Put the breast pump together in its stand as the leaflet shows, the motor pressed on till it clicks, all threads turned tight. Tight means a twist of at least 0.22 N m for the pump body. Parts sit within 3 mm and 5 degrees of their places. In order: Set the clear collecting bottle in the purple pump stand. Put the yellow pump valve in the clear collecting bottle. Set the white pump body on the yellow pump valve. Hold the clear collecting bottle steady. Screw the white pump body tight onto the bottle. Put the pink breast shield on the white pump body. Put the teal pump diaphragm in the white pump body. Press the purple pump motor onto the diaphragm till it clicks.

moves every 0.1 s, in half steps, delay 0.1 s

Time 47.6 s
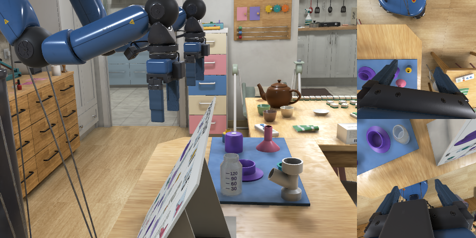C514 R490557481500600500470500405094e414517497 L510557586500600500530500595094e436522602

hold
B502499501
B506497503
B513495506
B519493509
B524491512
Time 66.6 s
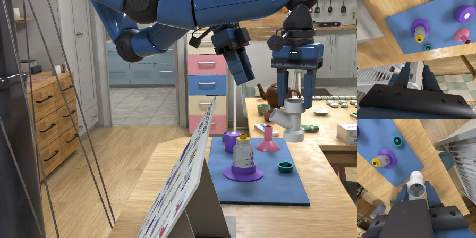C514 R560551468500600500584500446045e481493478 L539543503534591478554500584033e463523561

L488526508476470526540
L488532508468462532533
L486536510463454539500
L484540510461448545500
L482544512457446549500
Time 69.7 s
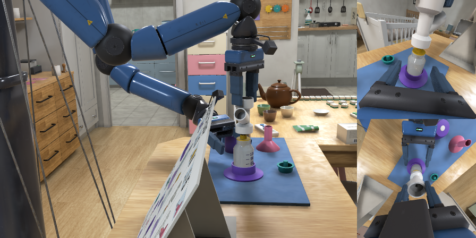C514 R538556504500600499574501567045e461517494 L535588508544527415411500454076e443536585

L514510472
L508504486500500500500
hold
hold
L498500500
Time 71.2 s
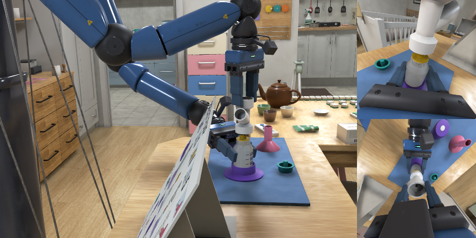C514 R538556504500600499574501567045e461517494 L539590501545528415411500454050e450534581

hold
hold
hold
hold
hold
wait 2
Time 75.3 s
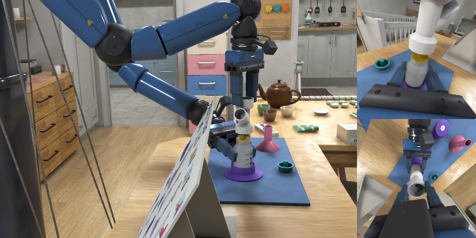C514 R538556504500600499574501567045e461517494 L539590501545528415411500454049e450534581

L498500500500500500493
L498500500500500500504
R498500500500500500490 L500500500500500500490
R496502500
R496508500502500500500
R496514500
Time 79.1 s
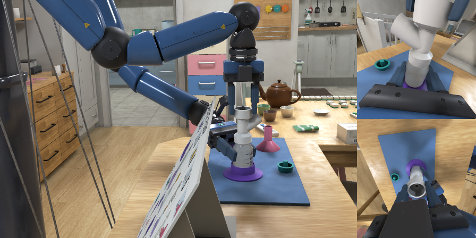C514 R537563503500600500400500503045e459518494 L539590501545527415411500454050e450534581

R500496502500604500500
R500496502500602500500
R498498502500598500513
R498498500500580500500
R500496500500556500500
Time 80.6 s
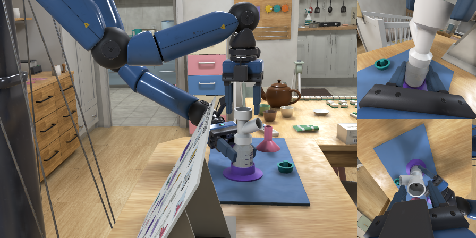C514 R537563503500600500402500520058e459518494 L539590501545528415411500454050e450534581

R500500500498396500500
R500500500500396500500
R500498500500398500500
R500498500500398500500
R500500500500396502500
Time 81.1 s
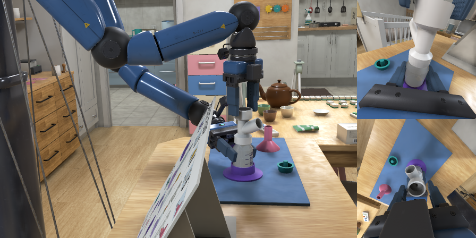C514 R538563503500600500429500430058e459518494 L539590501545528415411500454050e450534581

R500500500500396500500
R500500500500396500500
R500500500500396500500
R500498500500398500500
R500498500500398500500
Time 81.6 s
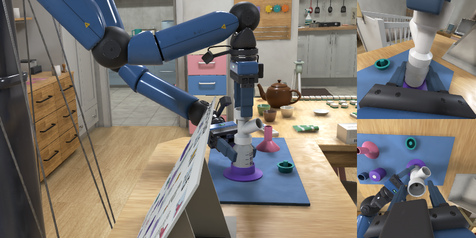C514 R538563503500600500520500402058e459518494 L539590501545528415411500454050e450534581

R500500500498396500500
R500500502500396500500
R498500502500396500500
R500498500500396500500
R500500500500396500500
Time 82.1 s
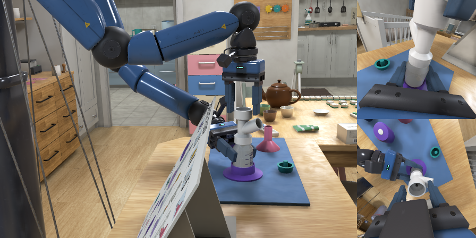C514 R538563504500600500592500462058e460518494 L539590501545528415411500454050e450534581

R500500500500402500493
R498500500500422500500
R498498500500446500500
R500498500500472500500
R500500500500490500493
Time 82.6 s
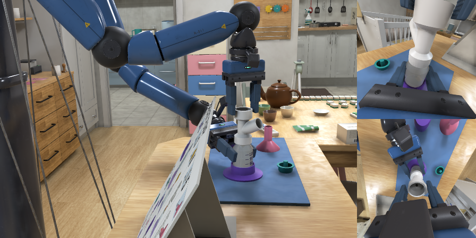C514 R537563504500600500595500532051e460518494 L539590501545528415411500454050e450534581

hold
R500500500500500498493
hold
R500500500500500500493
R500500500500500500504
hold
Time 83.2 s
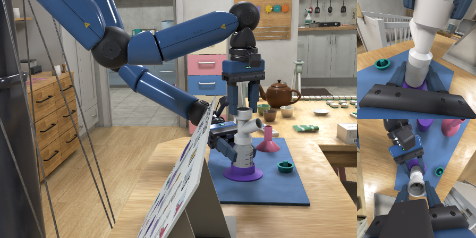C514 R538563504500600500594500534044e459518494 L539590501545528415411500454050e450534581

hold
R500500500500528500500
R500500500500560500500
R500500500500582500500
R500500500500596500500
R500500500500602500500
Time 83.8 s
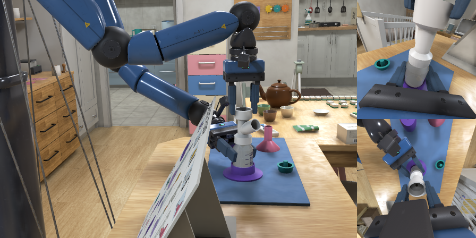C514 R538563504500600500600500505044e460518494 L539590501545528415411500454050e450534581

R500500500500602500500
R500500498500602500500
R500500498500604500500
R500500498500604500500
R498500500500604500500
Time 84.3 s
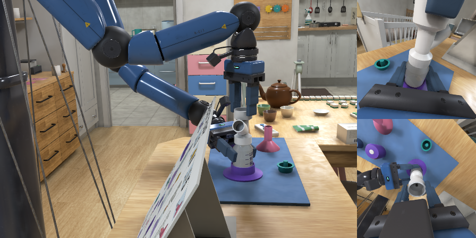C514 R538563503500600500553500415044e460518494 L539590501545528415411500454050e450534581

R498500500498604500500
R498500500498604500500
R500500498500604500500
R498500498500604500500
R498500500498602500500
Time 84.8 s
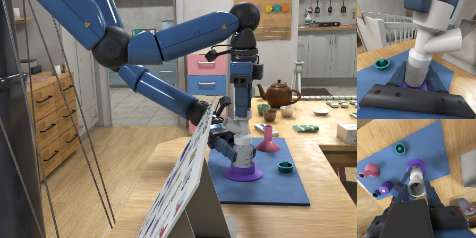C514 R538563503500600500458500409044e460518494 L539590501545527415411500454050e450534581

R498500500498602500500
R498500500500604500500
R498500500500604500500
R498500500500604500500
R498500500500604500500
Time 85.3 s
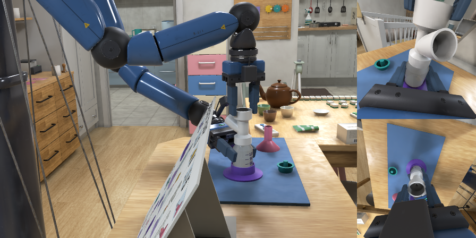C514 R537563503500600500401500484044e459518494 L539590501545527415411500454050e450534581

R498500500500604502500
R498500502500602502500
R498500502500602500500
R498500502500598500514
R500500500500580500500
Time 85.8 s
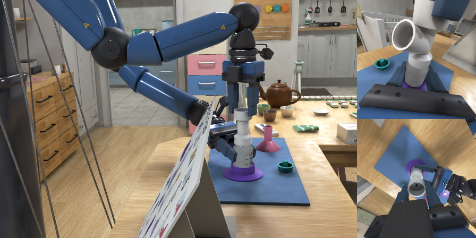C514 R537563503500600500432500573044e459518494 L539590501545527415411500454050e450534581

R500500500500556502500
R500500500500528500500
R500500500500504500500 L500500500500500500510
R500500500500472500500
R500498500500442500500
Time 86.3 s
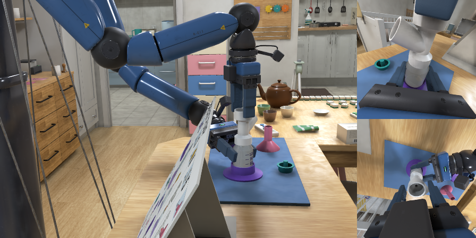C514 R537563503500600500469500595058e459518494 L539590501545528415411500454050e450534581

R500498500500418500500
R500498500500400500500
R500500498500394500500
R500500498500394500500
R500500500500392500500
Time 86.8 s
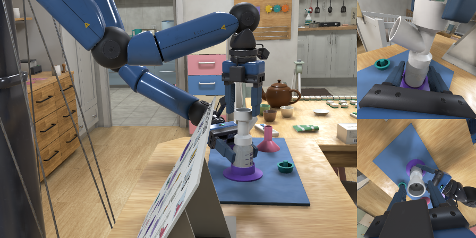C514 R537563503500600500411500545058e459518494 L539591501545527415411500454060e450534581

R500500500500392500500
R500498500500392500500
R500498500500392500500
R500500500500392500500
R500500500500394500500
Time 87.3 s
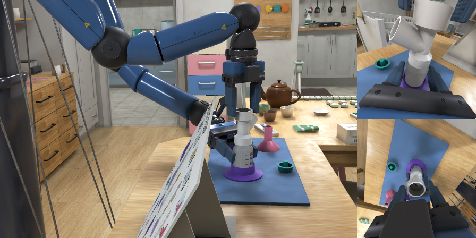C514 R537563503500600500415500447058e459518494 L539591501545527415411500454060e450534581

R500500500500394500500
R500498500500392500500
R500498502500392500500
R500500502500394500500
R500500500500394500500
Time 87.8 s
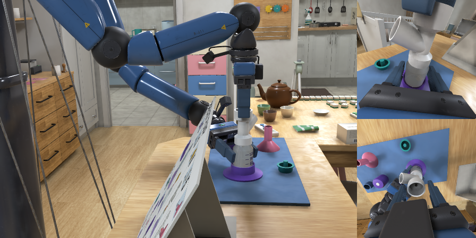C514 R538563503500600500490500400058e459518494 L539591501545527415411500454060e450534581

R500500500500392500500
R500498500500392500500
R500498502500392500500
R498500502500392500500
R498500500500392500500
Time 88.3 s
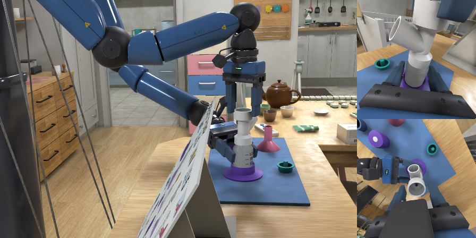C514 R538563503500600500585500447058e460518494 L539591501545527415411500454060e450534581

R498500500500394498500
R500498500500398498493 L498498500500500500460
R500500500500418500500 L498498500500500500460
R500500500500442500500 L500500500500500500460
R498500500500470500500
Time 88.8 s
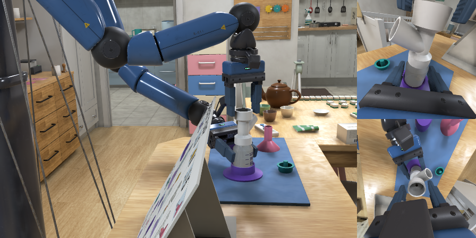C514 R538563504500600500593500537058e459518494 L539590501545528415411500454060e450534581

hold
R500498500500500500493 L498498500500500500460
L498498500500500500490
R500498500498500500493 L500500500500500500490
L500500500500500500490
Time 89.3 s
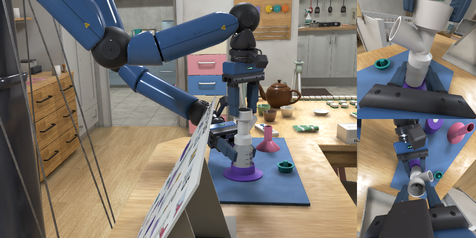C514 R537563504500600500587500549046e459518494 L539590501545528415411500454047e450534581

R500500500500500500493
R500500500500500500504
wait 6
R498498500500530500500
R500498500500564500500
R500500500500588500500
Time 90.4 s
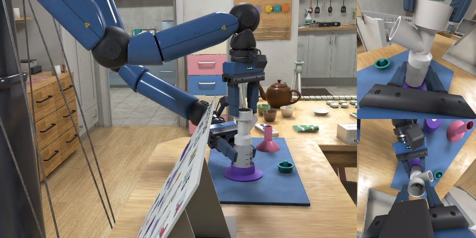C514 R538563504500600500588500547045e459518494 L539590501544528415411500454047e450534581

R500500500500602500500
R500500500500608500500
R500500500500608500500
R500498500500608500500
R500498498500610500500
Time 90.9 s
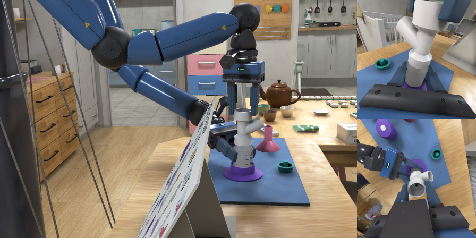C514 R538564504500600500587500451045e459518494 L539591501545528415411500454047e450534581

R498500498500610500500
R498500500500608500500
R498500500500600500500
R498500500500590500500
R500500500500576500500
